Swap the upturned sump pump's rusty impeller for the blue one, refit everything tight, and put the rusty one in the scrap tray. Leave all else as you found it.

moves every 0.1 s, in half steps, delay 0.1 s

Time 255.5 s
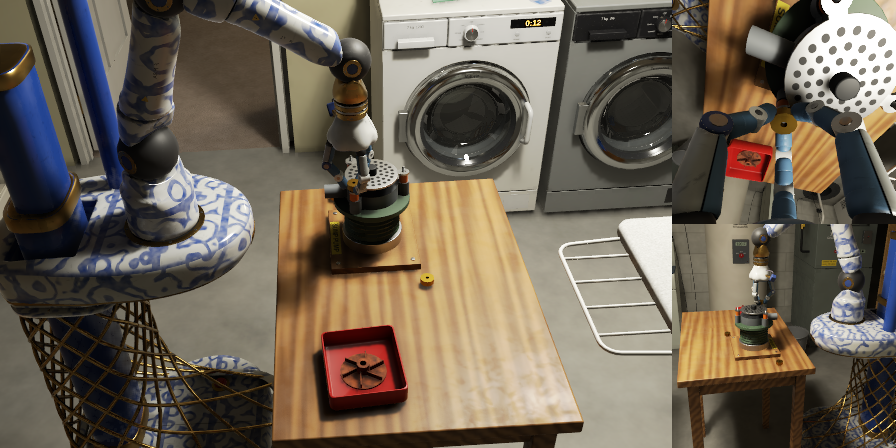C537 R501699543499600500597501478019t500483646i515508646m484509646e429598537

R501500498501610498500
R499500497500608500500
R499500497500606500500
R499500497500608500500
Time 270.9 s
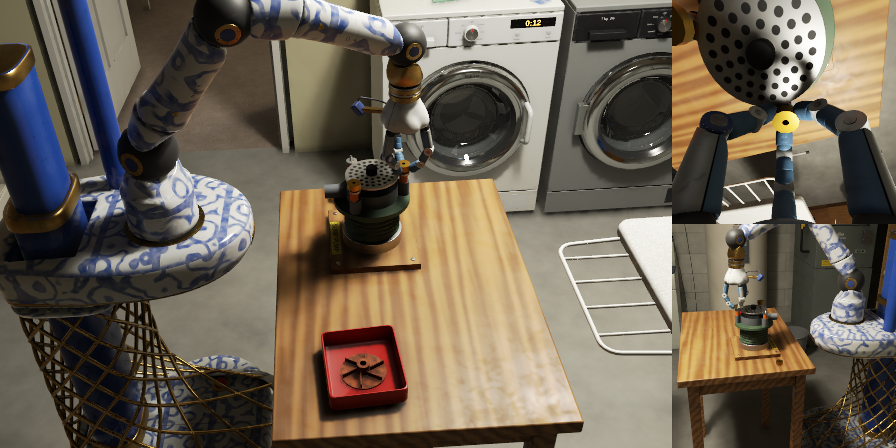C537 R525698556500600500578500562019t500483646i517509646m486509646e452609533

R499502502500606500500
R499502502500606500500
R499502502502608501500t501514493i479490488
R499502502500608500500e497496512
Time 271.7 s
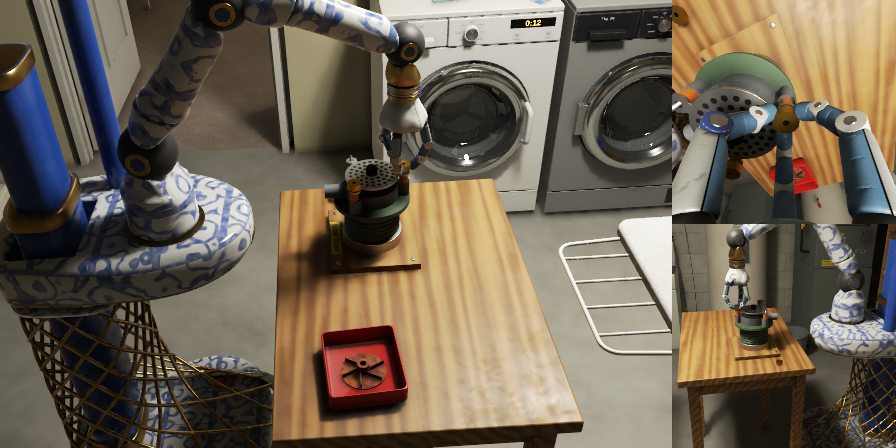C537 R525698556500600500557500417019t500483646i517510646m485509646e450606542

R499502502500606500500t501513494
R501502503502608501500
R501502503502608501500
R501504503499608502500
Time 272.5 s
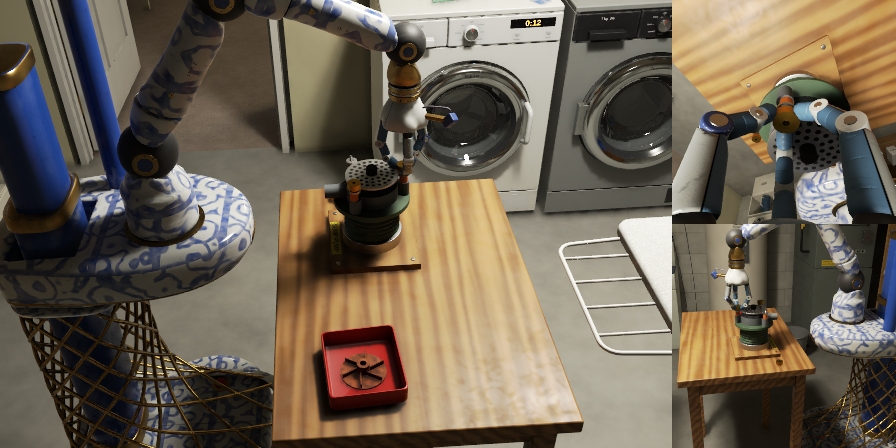C537 R525698557500600500413500450019t500484646i517510646m486509646e449606551

Rt501513493
Rt501513493
Rt501513494
Rt501510495i483492491m513492493
R497504501t500504498i493497497m505497498
R498504499501494503500t500499500i500500501m499500500
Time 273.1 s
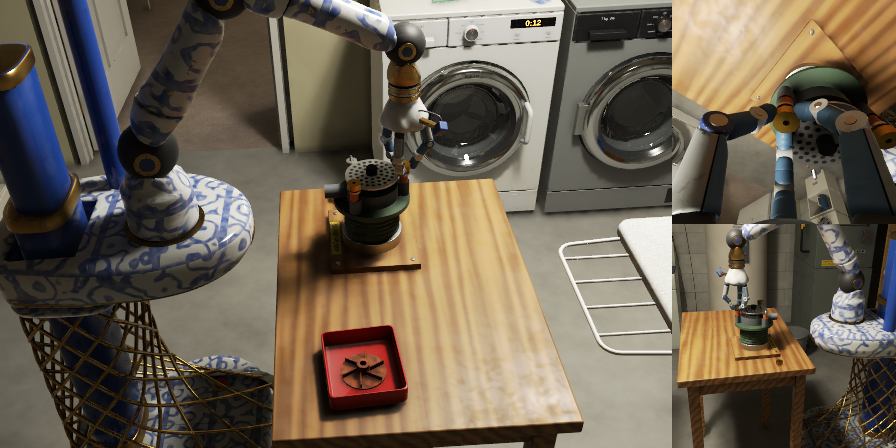C537 R526698557501600500402501478019t500484646i517510646m486509646e449606553

R498504499501490503500t500499500i501501500m499501500e502502489
R498504499500484500500t500499500i501501500m499501500
R498502499500460500500t500498500i501501500m498502500
R498500499500434500500t500495500i504502500m495503500
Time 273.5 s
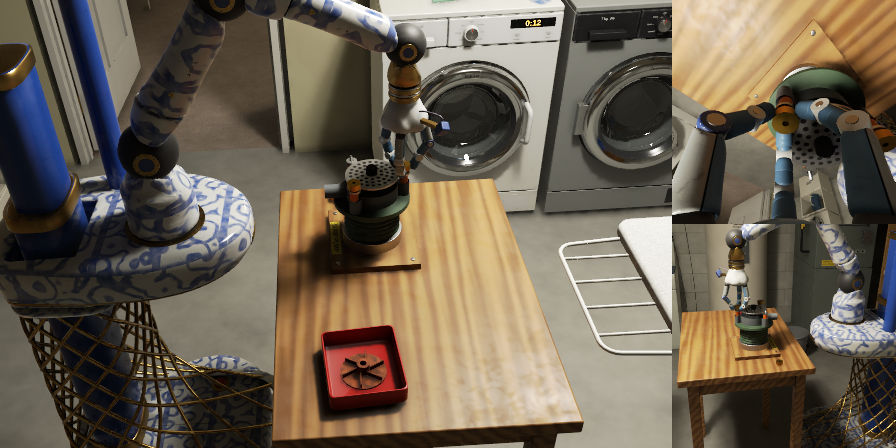C537 R525699557500600500404500471023t500481646i519511646m484510646e449606552

R501498498500414500500t500494500i505503500m495503500
R500498500500398500500
R500500500500392500500i501501500
R500500500501392498500i499500500
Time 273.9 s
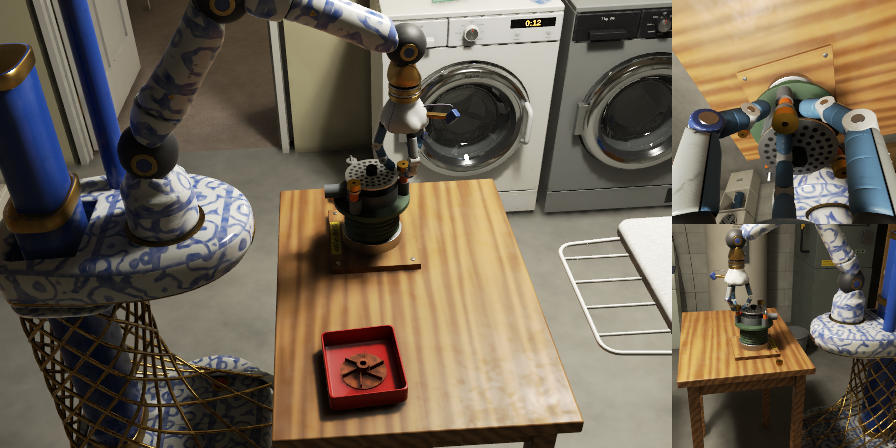C537 R525699557500600500439500420034t500475646i523513646m479513646e450606549

R500498500501392498500
R500498500500392500500
R500498500500392500500e503502476
R500500500500392500500
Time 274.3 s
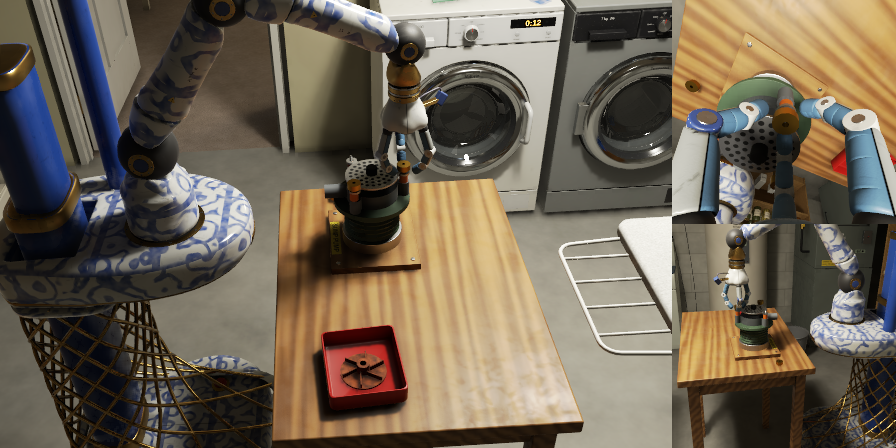C537 R525699557500600500518500402035t500475646i522513646m478513646e450606545

R498500499500392500500
R500498500500392500500
R500498500500392500500
R500498500500392500500
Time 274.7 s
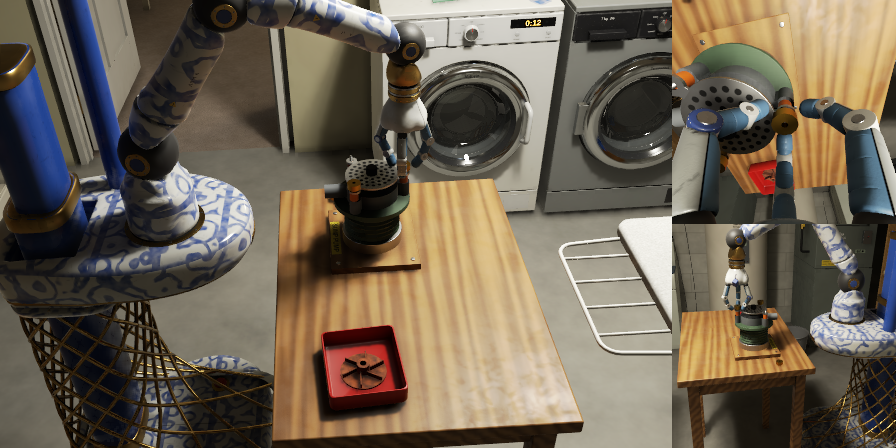C537 R525699557500600500585500447035t500475646i522513646m478513646e450607541

R500500500500392500500e504506474
R501500498500392500500
R501498498500392500500
R500498500500392500500
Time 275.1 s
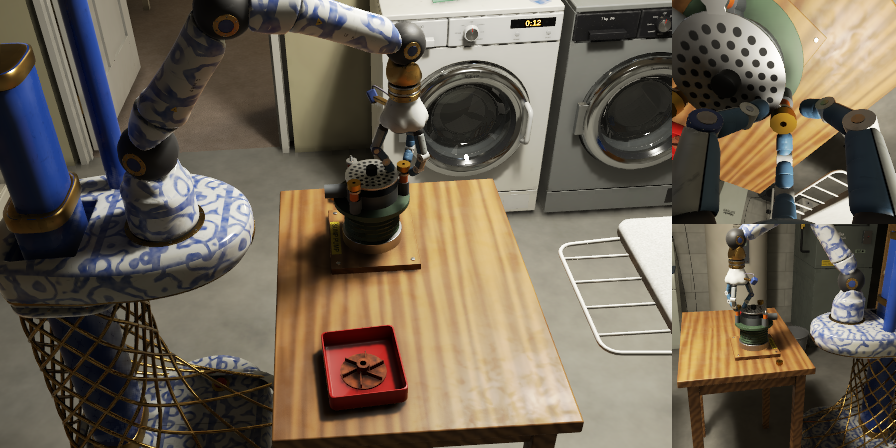C537 R525698557500600500596500526035t500475646i522513646m478513646e451608536

R499500502500392500500
R500500500500392500500e507510471
R500498500500392500500
R500498500500392500500
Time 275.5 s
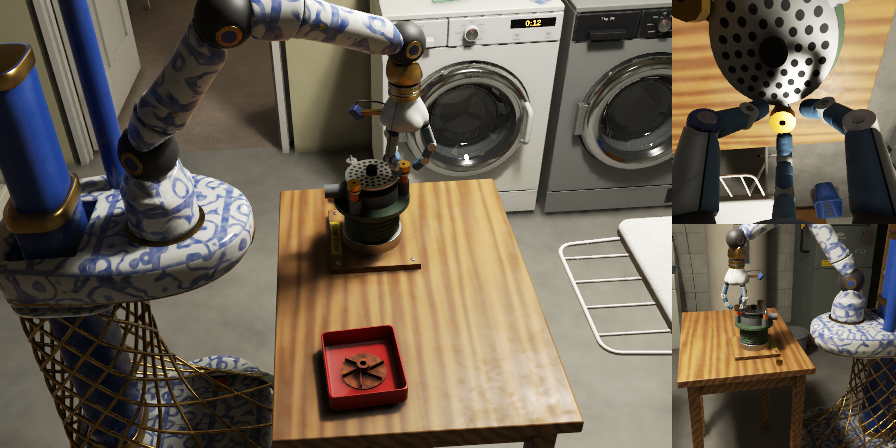C537 R525698557500600500546500589035t500475646i522513646m478513646e452610531

R500498500500392500500
R500500500500392500500
R501500498498392499500e508518469
R500500500498392499500
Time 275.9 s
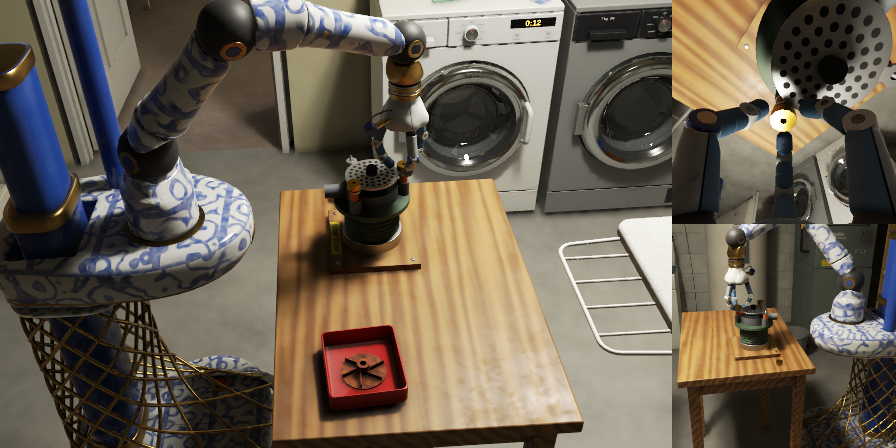C537 R525698557499600500466500594035t500475646i522513646m478513646e454612525

R498498499500392500500
R500498500500392500500
R500498500500392500500
R500500500500394500500
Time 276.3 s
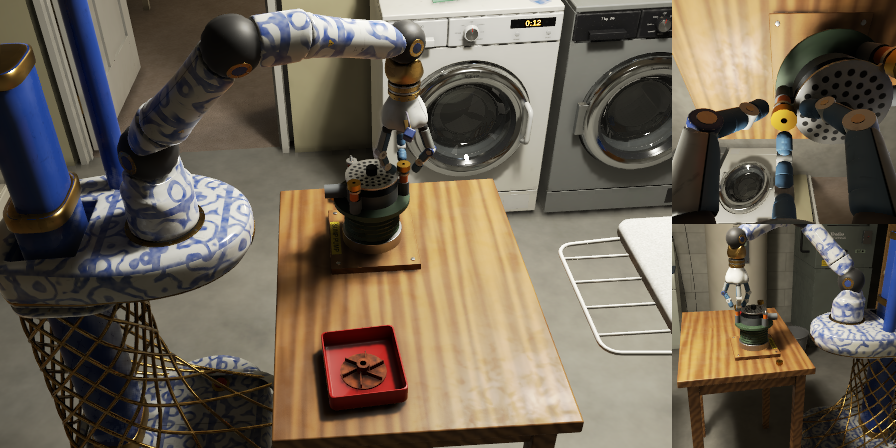C537 R525698557500600500407500538035t500475646i522513646m478513646e456617518

R500500500500392500500e513530468
R500498500500396500500
R500498500500434500500
R498500499500476500500
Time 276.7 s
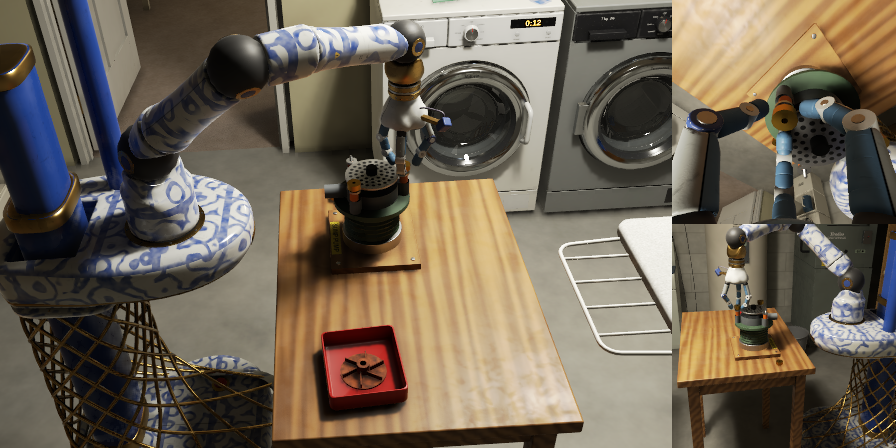C537 R525698557500600500409500459035t500475646i522513646m478513646e458623512

hold
hold
Rt500501500i499499500m501499500
Rt500504500i497498500m504497500
hold
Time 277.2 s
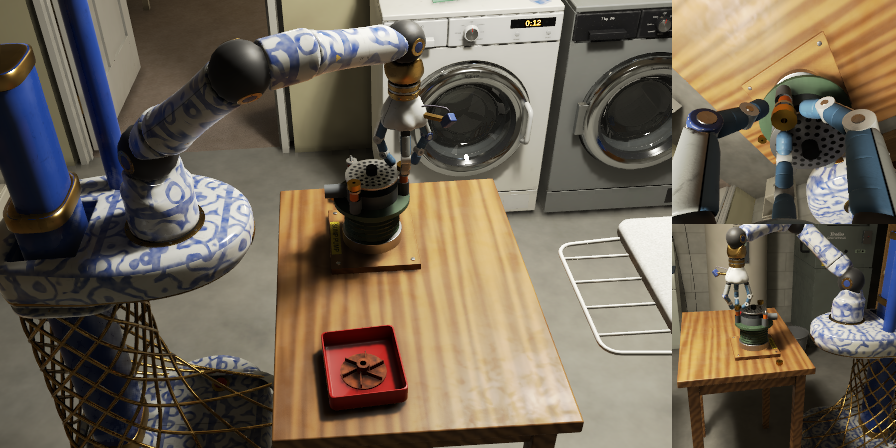C537 R525698557500600500414500449035t500475646i522513646m478513646e459623511

Rt500504500i497498500m504497500
Rt500504500i496498500m504498500
Rt500504500m504498500
Rt500504500i496498500m501500500
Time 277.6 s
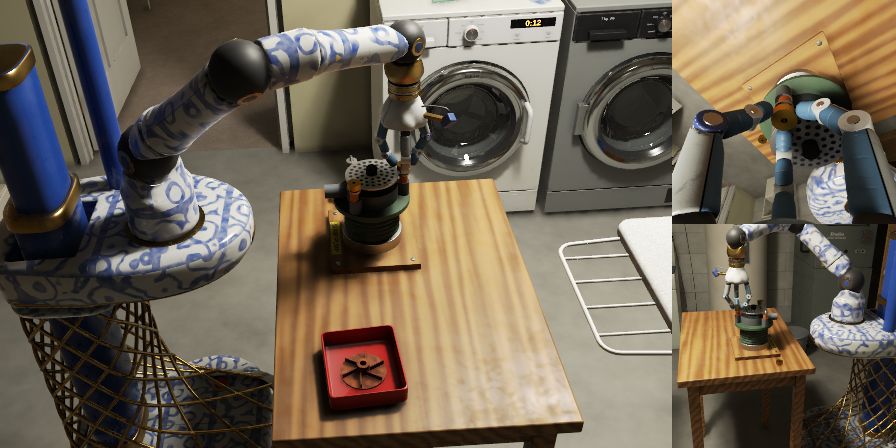C537 R525698557500600500414500449025t500480646i519511646m483510647e459623511

Rt500501499i498499499m503498498
Rt500507497i491494496m510494495
Rt500512494i485491491m517490490
R500500500500504500500t500510495i488492493m514492493
R500500500500540500500t500509496
R500498500500584500500i489493494m512492494
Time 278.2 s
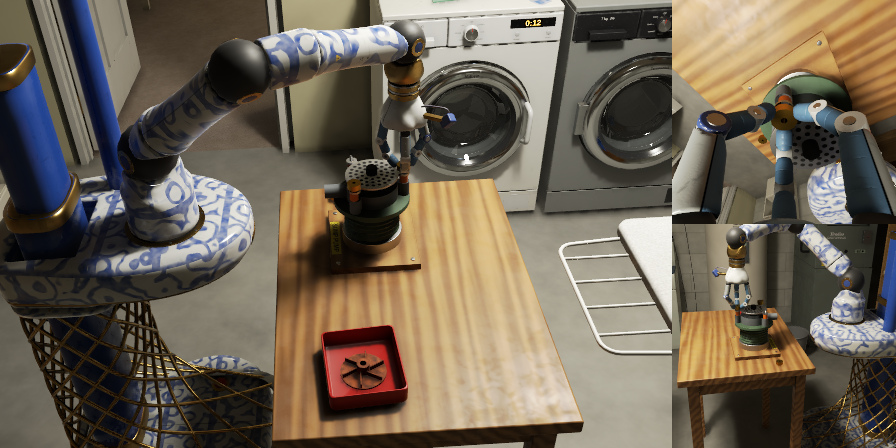C537 R525698557500600500413500451020t500482646i516510646m485509646e458623511

R500498500500604500500t500510496i487493494m512491493
R501500498500608500500t500511495i485493492m514490492e491478525
R500500500500608500500t500513494i483492491m516489491
R500500500500608500500t500514493i483491490m517488490
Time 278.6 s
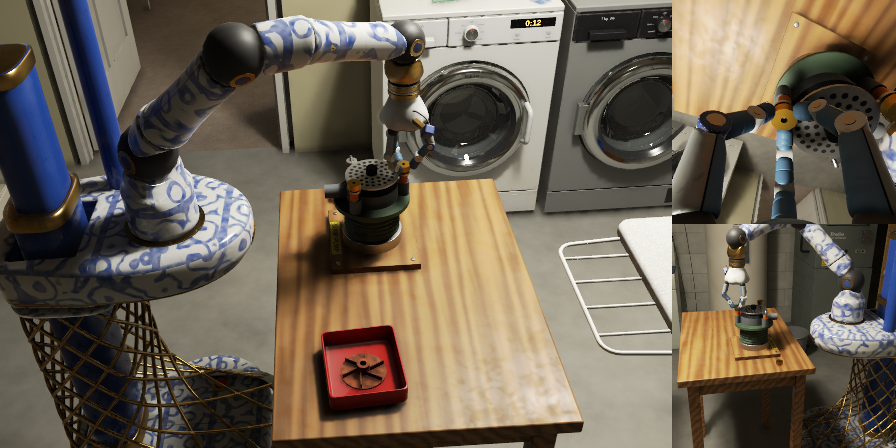C537 R525698557500600500402500520020t500482646i516509646m485510646e456618517

R500500500500608500500
R500500500500608500500m516488490
R500500500500606500500
R500500500502606501500
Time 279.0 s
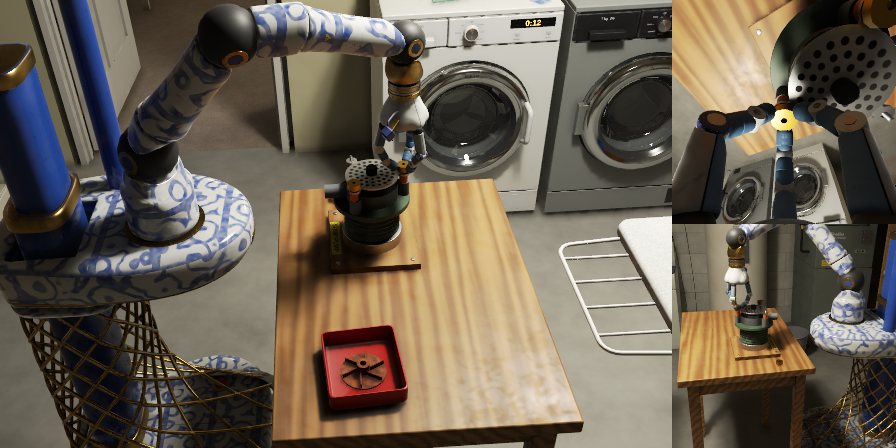C537 R525698557500600500448500586020t500482646i516509645m485509646e454613524

R500500500502608501500e494490520
R499500502500608500500
R499500502500608500500
R499500502500608500500
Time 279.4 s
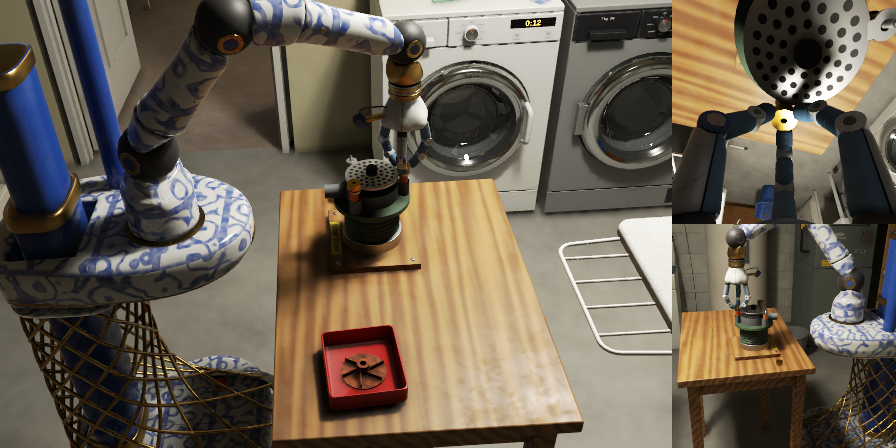C537 R525698556500600500528500596020t500482646i516509645m485509646e452610529

R499500502502608501500
R499500502502606501500
R499500502500606500500
R499500502500608500500
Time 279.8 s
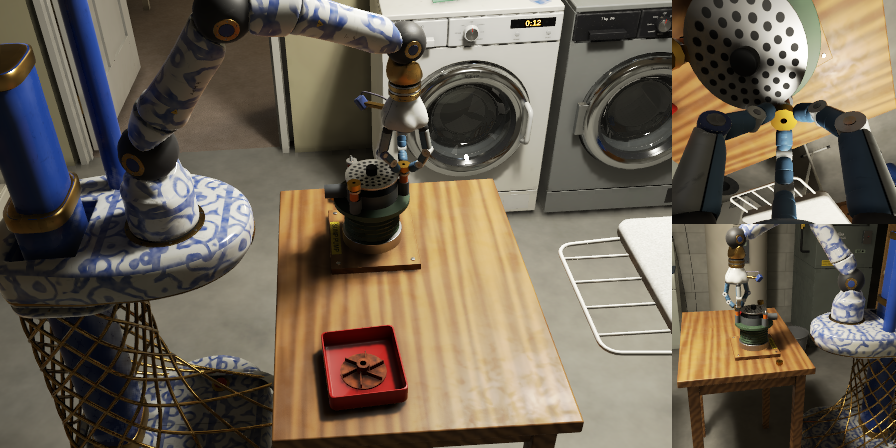C537 R525698556500600500589500545020t500482646i516509645m485509646e451608535

R499502502502608501500e498496515
R499502502502608501500i485490492m517488490
R499500502500608500500
R500502504500606500500
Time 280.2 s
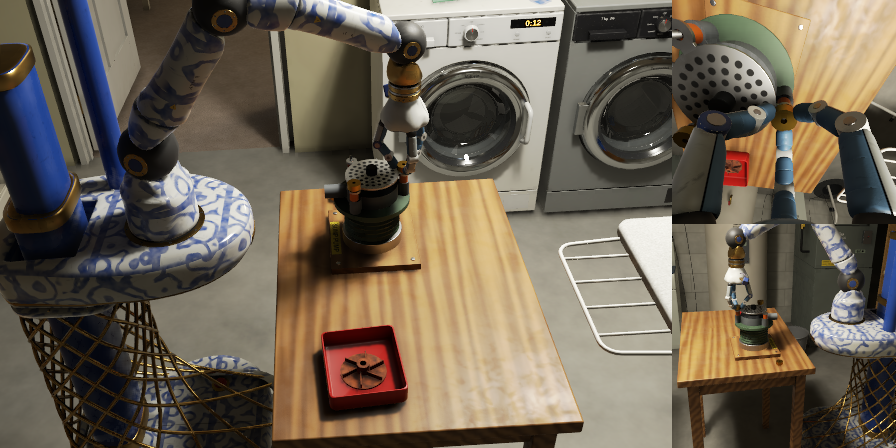C537 R525698556499600500594501465020t500482646i516510645m485509646e450607539

R501502503500606500500
R501502503500608500500
R501502503500608500500
R501502503500606500500
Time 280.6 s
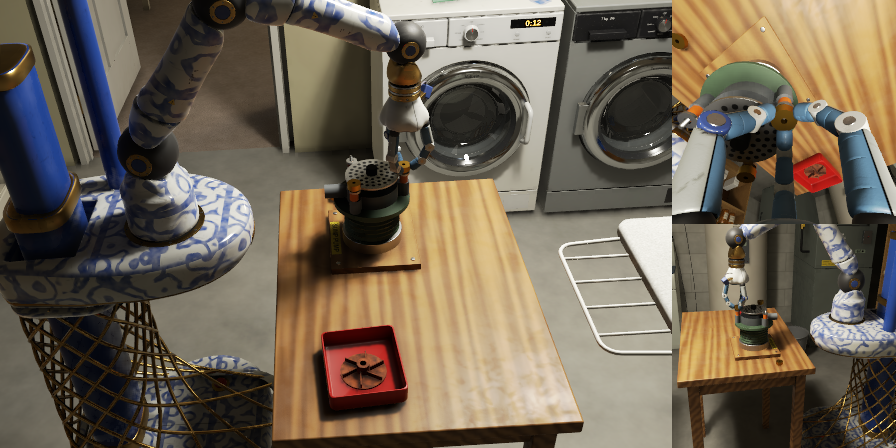C537 R525698556500600500538500408020t500482645i516510645m485509646e450606544

R501502503500606500500e498500511
R501502503500608500500
R501502503500608500500i484490491m516486490
R501502503500608500500
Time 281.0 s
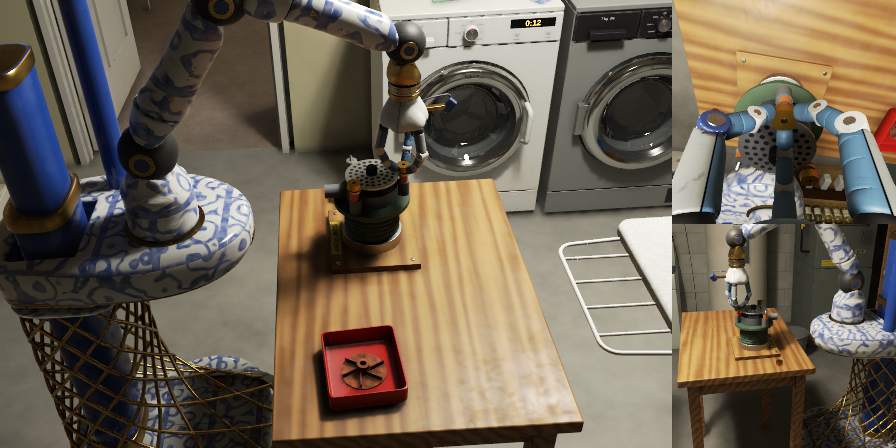C537 R525698556500600500458500409020t500482645i516510646m485510646e449606547

R501502503500608500500
R502502501500602500500
R500502500500566500500
R499502502500524500500
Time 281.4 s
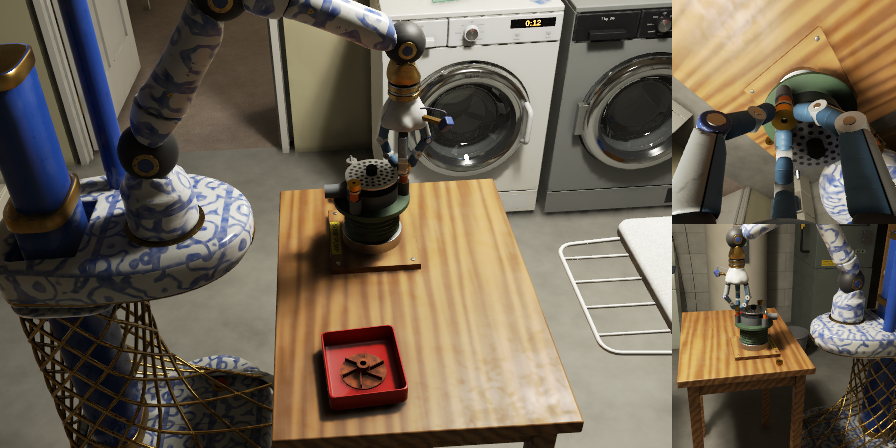C537 R525698556500600500405500467020t500482645i516510646m485509646e449606552

hold
hold
R502502501500496500500t500508496i491494495m509492495
R502502501500494500500t500501500i499499500m501499500
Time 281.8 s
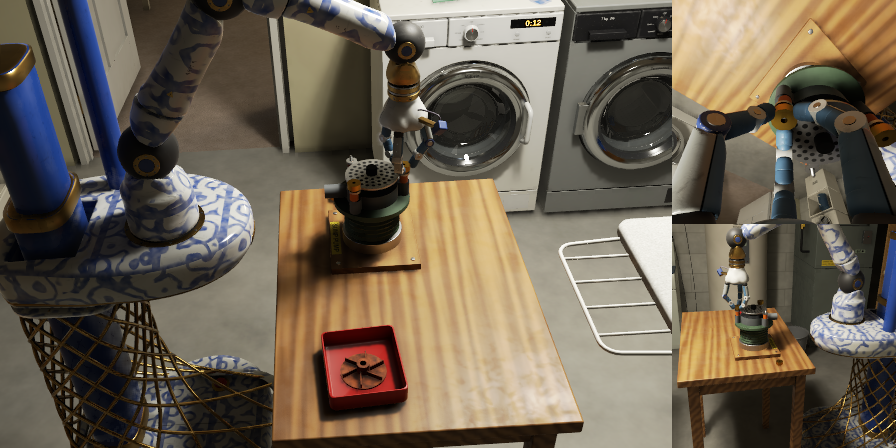C537 R525698557500600500402500478020t500482646i516509646m485509646e448606552

R500502500500492500500t500499500i501500500m499500500
R500502500500484500500t500498500i501500500m499501500
R500502500499458502500t500498500i501501500m498501500
R500502500500430500500t500498500i502501500
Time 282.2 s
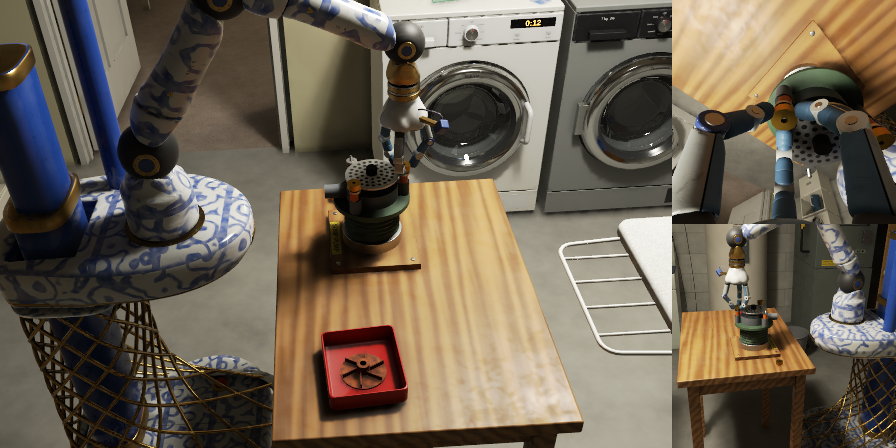C537 R525698557500600500404500471024t500480646i518511646m484510646e448606552

R500500500500410500500t500497500i503501500m497502500
R500500500500398500500
R500500500500392500500t500498500m496502500e503500476
R500500500500392500500t500498500
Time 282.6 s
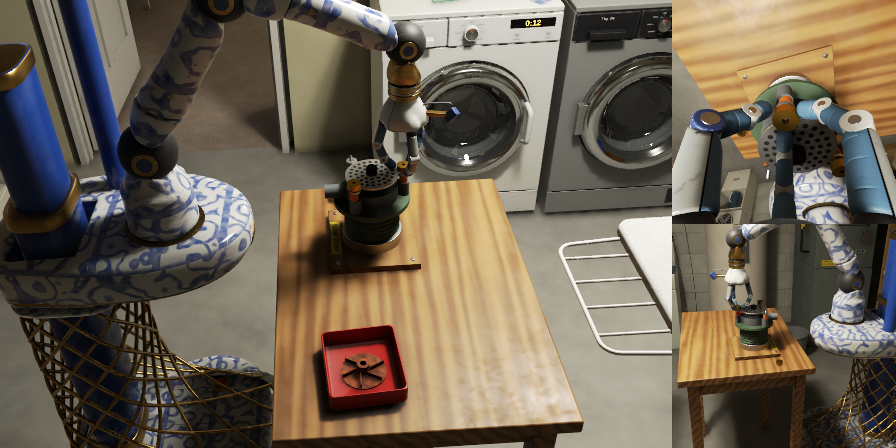C537 R525698557500600500441500419029t500477646i521512646m481511646e449606549

R501498498501392498500
R500500500501392498500i501501500
R500500500500392500500m499500500
R500500500500392500500
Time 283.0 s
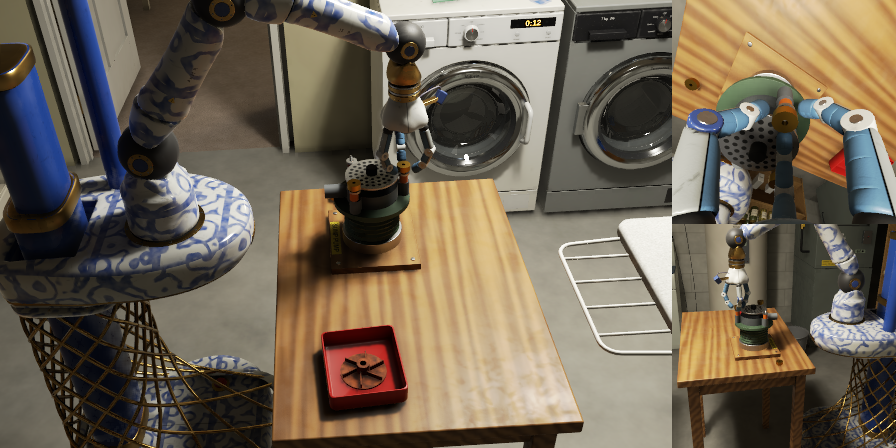C537 R525698557500600500520500402033t500475646i521512646m479513646e449606545

R500500500500392500500
R498500499500392500500
R500498500500392500500e504506474
R500498500500392500500
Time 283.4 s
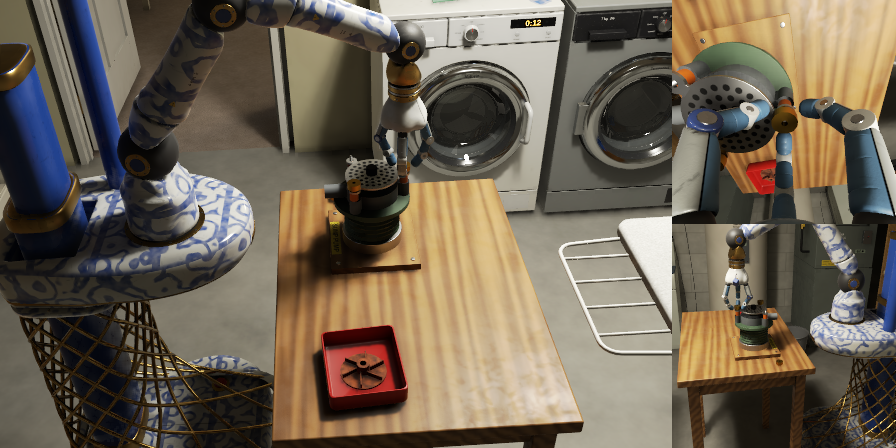C537 R525698557500600500586500448034t500475646i522513646m478513646e450607541

R501500498500392500500
R500500500500392500500
R500500500500392500500
R500500500500392500500
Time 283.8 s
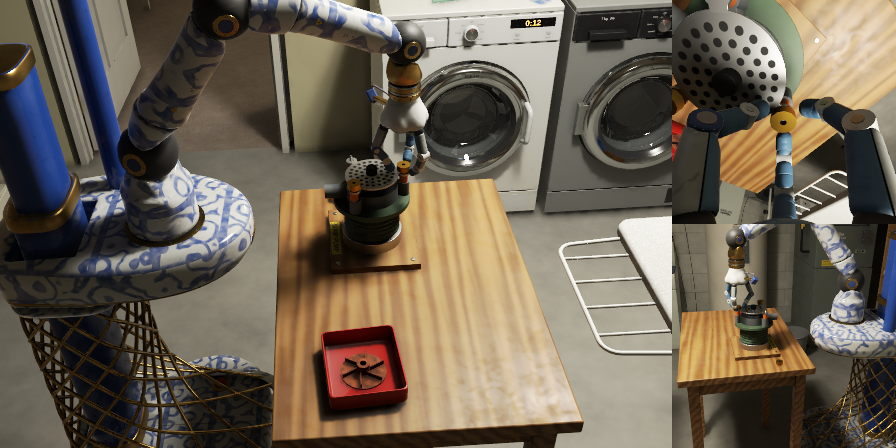C537 R525698557500600500596500528034t500475646i522513646m478513646e451608536

R500500500500392500500e505508473
R500500500500392500500
R500498500500392500500
R500500500498392499500
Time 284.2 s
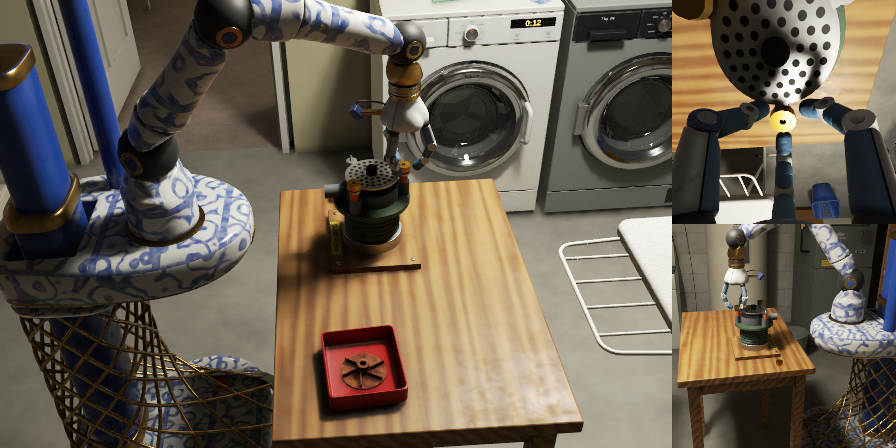C537 R525698557499600500544500590034t500475646i522513646m478513646e452610531

R500500500498392499500e506514468
R500500500500392500500
R501500498500392500500
R500498500500392500500
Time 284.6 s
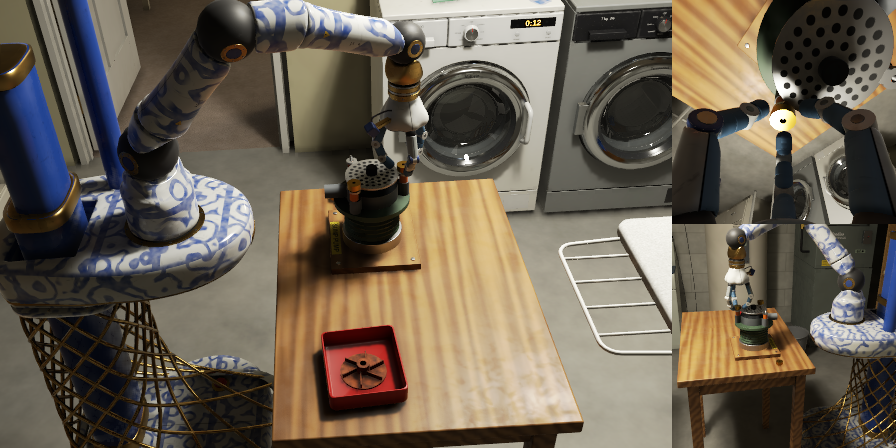C537 R525698557500600500464500593034t500475646i522513646m478513646e454613524

R498498499500392500500
R500500500500392500500
R500500500500392500500
R500500500500392500500e513528468
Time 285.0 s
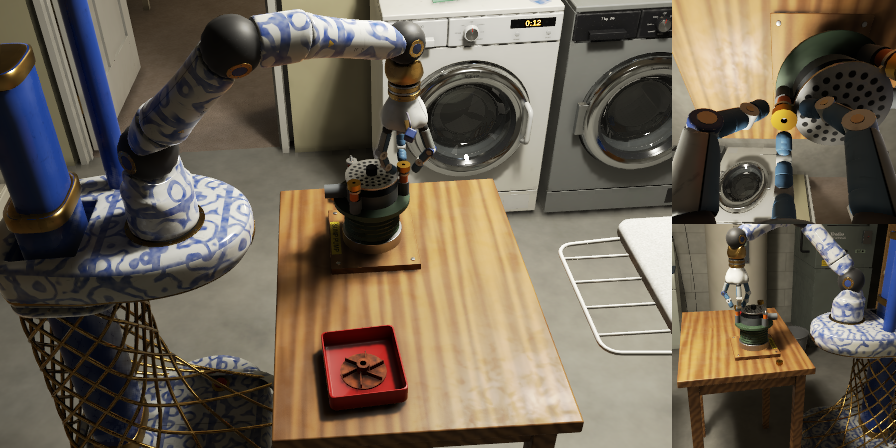C537 R525698557500600500407500536034t500475646i522513646m478513646e456617518

R500500500500392500500
R501500498498400499500
R500500500498438499500
hold
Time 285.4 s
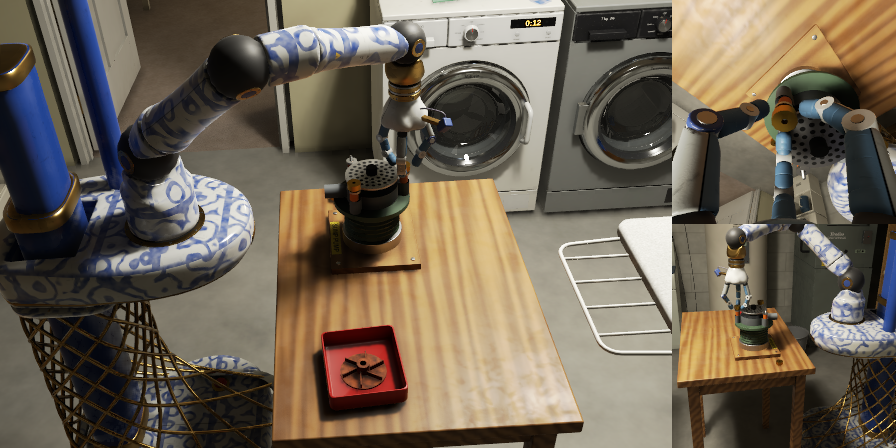C537 R525698557500600500409500458034t500475646i522513646m478513646e458622512

hold
hold
R498500499500500500500t500504500i496498500m504498500
hold
R500498500i496498500m504498500
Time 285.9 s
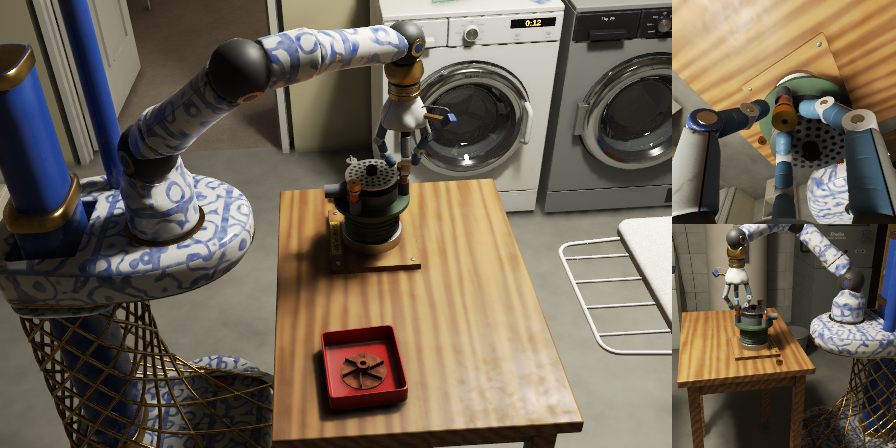C537 R525698557500600500414500449033t500476646i522513646m478512646e459623511

Rt500504500i496498500m504498500
Ri496498500m504498500
Rt500504500i496498500m504497500
Rt500503499i495497498m505497498
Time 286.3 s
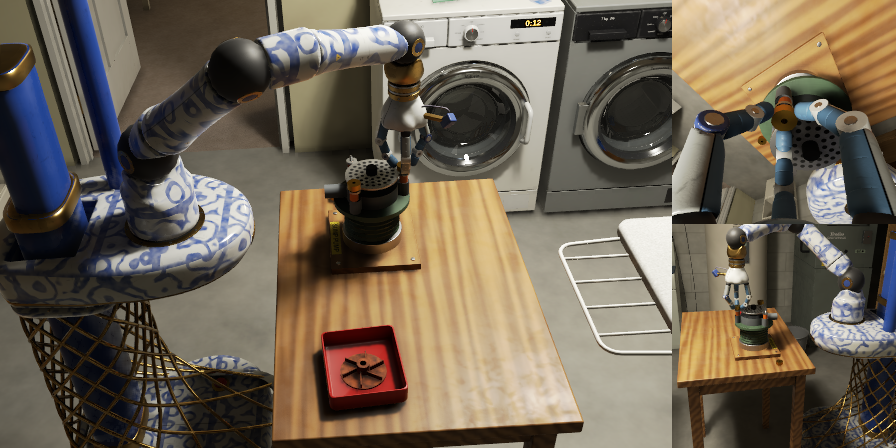C537 R525698557500600500414500449023t500480646i517510647m483510647e459623511

Rt500511494i485491491m516491491
Rt500520489i475485483m525485482
Rt500522488i473484481m528484480
R500500500500524500500t500520489i474485482
R500500500502568501500t500520489i474486482
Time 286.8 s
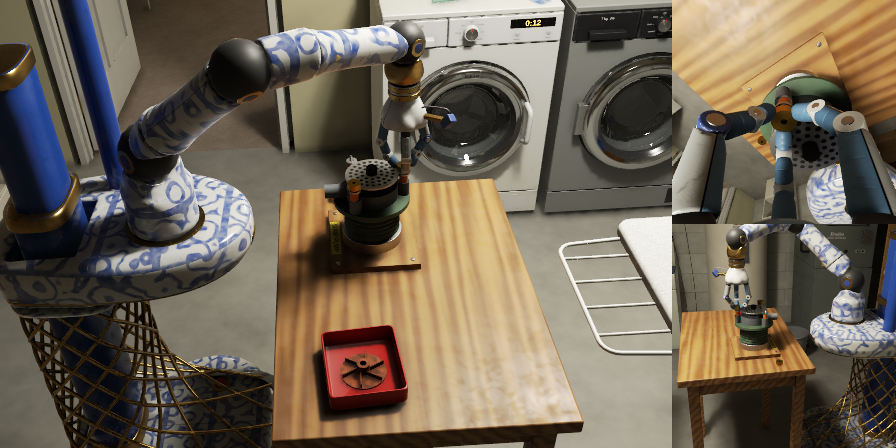C537 R525698557500600500412500452019t500483645i516508646m485509646e459623511

R500498500502598501500i473487482m526484481
R499498502500608500500i473488482m525483481e489476524
R499500502500608500500
R499500502500608500500
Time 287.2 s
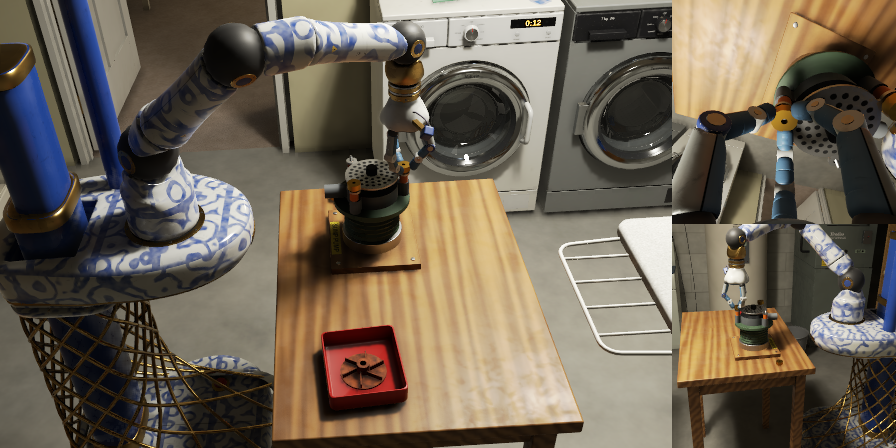C537 R525698556500600500403500523019t500483645i516507646m485510646e457619516

R499500502500608500500
R499500502500608500500i472489482
R499500502500608500500
R501500503500608500500
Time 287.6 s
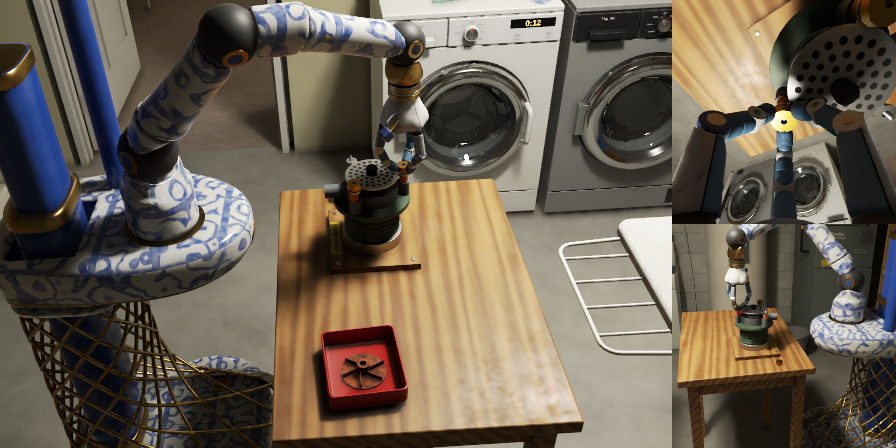C537 R525698556500600500451500587019t500482645i516507645m485509646e454613523

R501500503500608500500e495490523
R501500503502608501500
R500500500502608501500
R501500503500608500500
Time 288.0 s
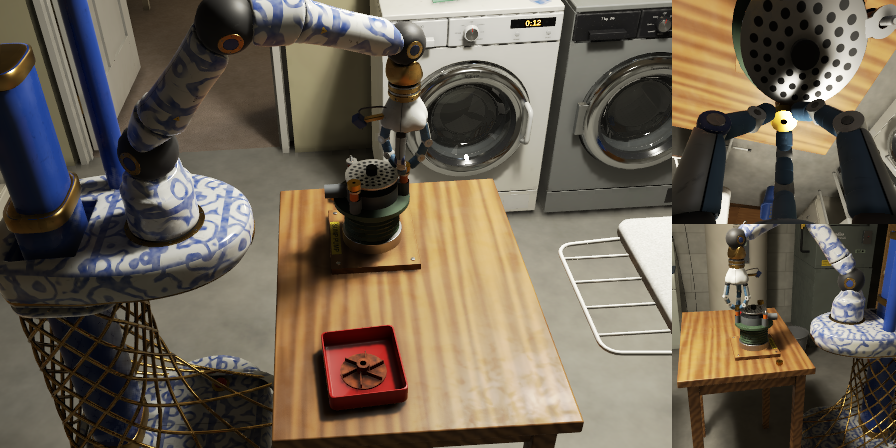C537 R525698556499600500531500595019t500482645i516507645m485509646e453611528

R501500503500608500500i472490482m525483481
R501500503500608500500
R502502501500608500500
R500502500500606500500
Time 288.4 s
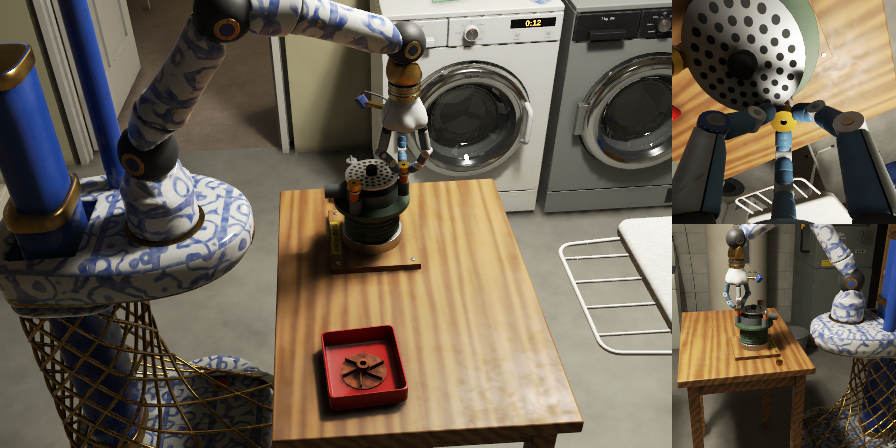C537 R525698557499600500591501542019t500482645i515508645m484508646e451608535

R500500500500608500500
R500500500500608500500e496498514
R500502500500608500500
R500502500500608500500
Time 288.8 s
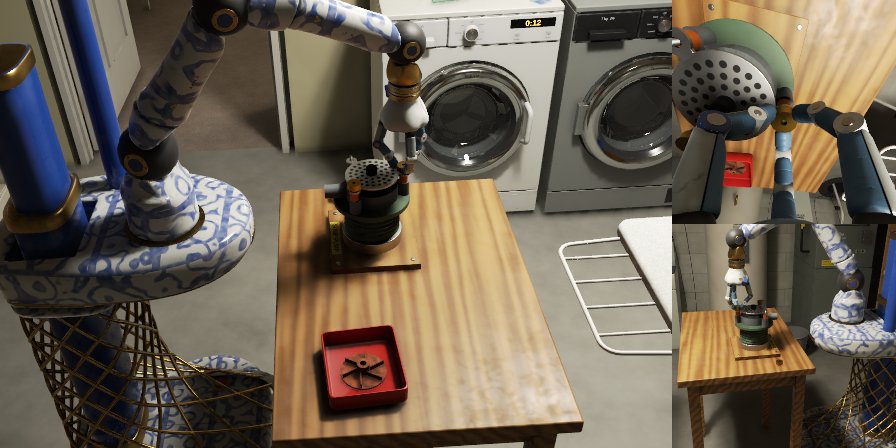C537 R525698557500600500592500462019t500483645i514509645m483508646e451607539

R500502500500608500500i474488483m527484481
R500502500500608500500
R498502499500608500500
R498502499500608500500
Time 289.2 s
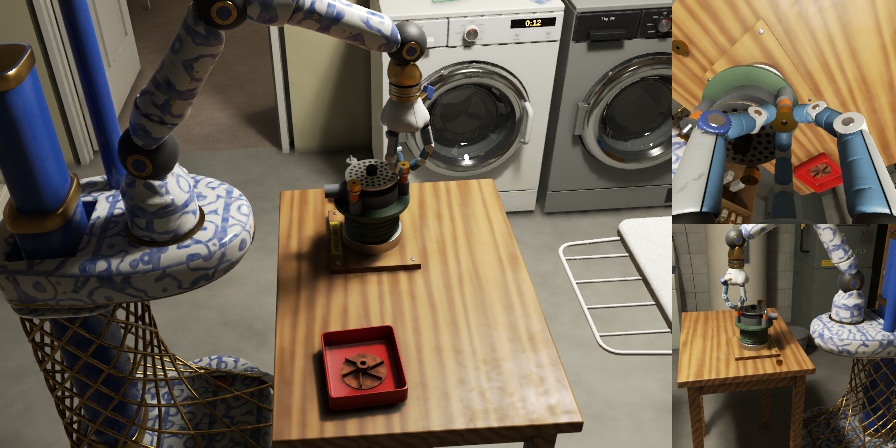C537 R525698557499600500534500406019t500483645i514509645m484509646e450607544

R497502501500608500500
R497502501500608500500
R497502501500608500500
R497502501500608500500
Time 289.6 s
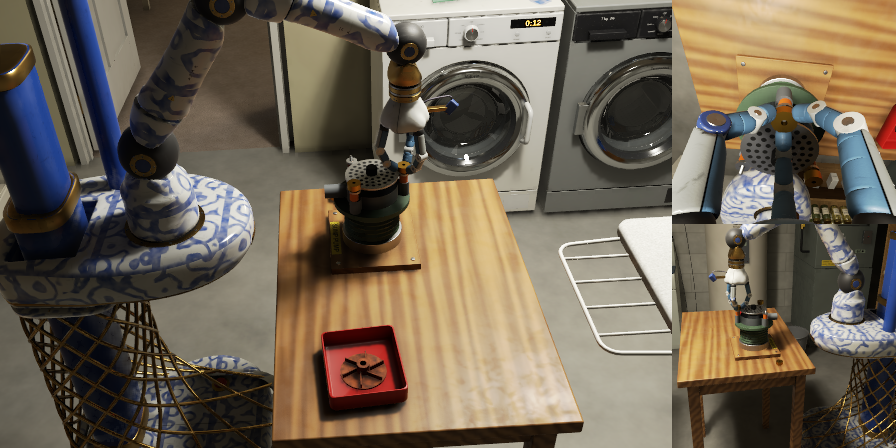C537 R526698556500600500454500411019t500483645i514509645m484509646e449606548

R496502502500608500500e500500512
R496502502501608503500
R496504502501594503500e501502536
R496506502501568503500e499508573
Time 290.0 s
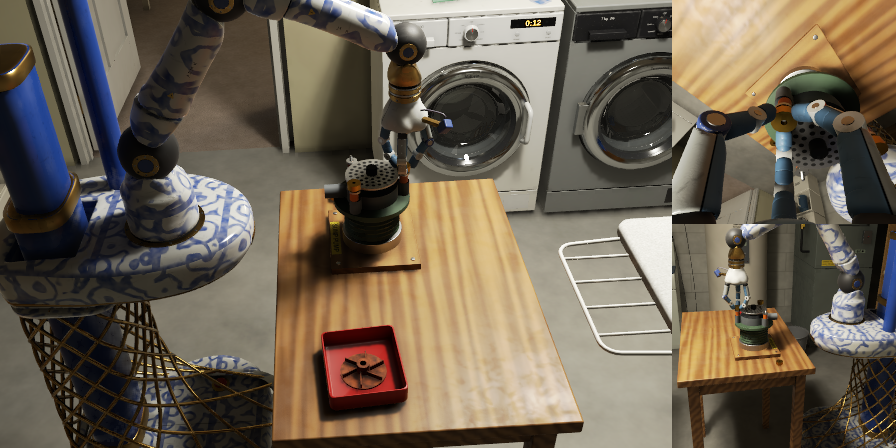C537 R525698556500600500404500473019t500483645i515508645m484509646e449606551

R496508502499552502500
R496508502499548502500
R496508502499546502500
R498506503499530502500i472493484m525482482e506538580
